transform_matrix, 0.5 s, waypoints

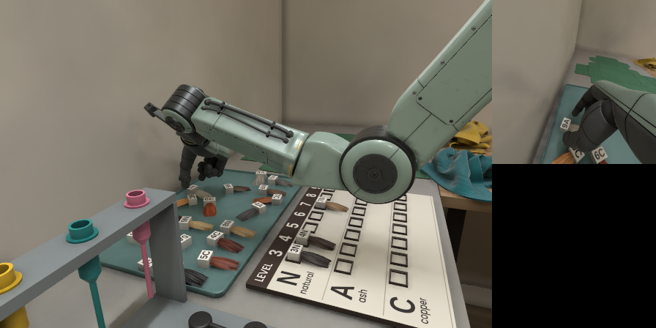R 661 331 850, 36 23 -90, 53 -85 0, 23, tips 19 27 148, 20 85 150, 8 52 90, -14 48 79. Base. Camera -118 514 1149, 88 -36 -32, -39 -92 -3
matrix: 0.768 0.528 0.362 0.661 0.477 -0.849 0.228 0.331 0.428 -0.003 -0.904 0.850; gripper: 0.023; thumb: 0.019 0.027 0.148; index: 0.020 0.085 0.150; middle: 0.008 0.052 0.090; ring: -0.014 0.048 0.079
base: 0.000 0.000 0.000

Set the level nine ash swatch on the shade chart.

matrix: 0.769 0.521 0.371 0.675 0.470 -0.853 0.227 0.333 0.435 0.000 -0.901 0.837; index: 0.019 0.086 0.150
